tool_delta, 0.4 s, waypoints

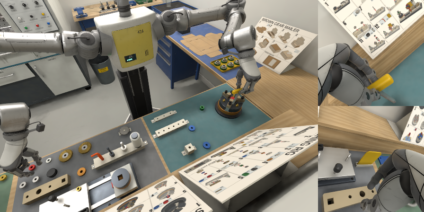R -530 563 195, 1 100 0, -28 0 -96, 10, tips 16 33 135, 17 71 136, 7 47 81, -11 43 71. L 366 497 523, 0 100 0, -28 0 96, 9, tips 17 -38 134, 25 -63 135, 7 -63 135, -11 -47 60. Camera 732, -5 75 66, 100 6 0

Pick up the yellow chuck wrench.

R500500500500499499501t500500499i500500500m500500500r500500500 L415535499499499504491t506452470i495527487m498525486r500501500
